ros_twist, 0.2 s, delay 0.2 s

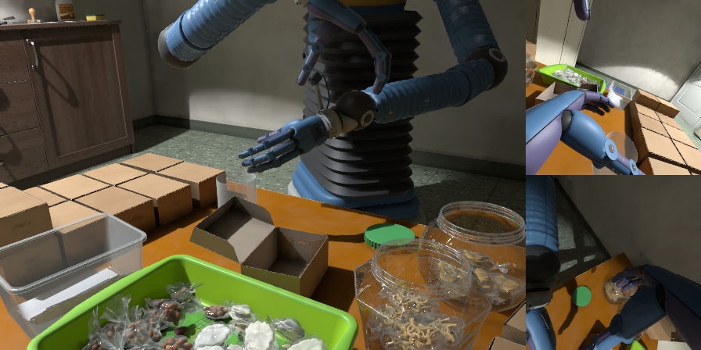R 809 -346 303, -2 -5 -100, 50 87 -6, 116, tips 15 -27 139, 23 111 142, 6 111 142, -11 112 137. L 689 -485 157, -35 -86 -37, -92 39 -2, 116, tips 15 27 139, 23 -111 142, 6 -111 142, -10 -112 137. Camera 1600 -625 434, -93 16 -34, 18 98 -3

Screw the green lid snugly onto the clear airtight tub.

right_twist: {linear: {x: 0.066, y: 0.089, z: -0.112}, angular: {x: -0.03, y: -0.02, z: 0.60}}
right_gripper: {position: 0.116}
right_thumb: {thumb_x: 0.000, thumb_y: 0.000, thumb_z: 0.000}
right_index: {index_x: 0.000, index_y: 0.000, index_z: 0.000}
right_middle: {middle_x: 0.000, middle_y: 0.000, middle_z: 0.000}
right_ring: {ring_x: 0.000, ring_y: 0.000, ring_z: 0.000}
left_twist: {linear: {x: -0.017, y: -0.045, z: -0.051}, angular: {x: -0.23, y: 0.03, z: -0.04}}
left_gripper: {position: 0.116}
left_thumb: {thumb_x: 0.000, thumb_y: 0.000, thumb_z: 0.000}
left_index: {index_x: 0.000, index_y: 0.000, index_z: 0.000}
left_middle: {middle_x: 0.000, middle_y: 0.000, middle_z: 0.000}
left_ring: {ring_x: 0.000, ring_y: 0.000, ring_z: 0.000}
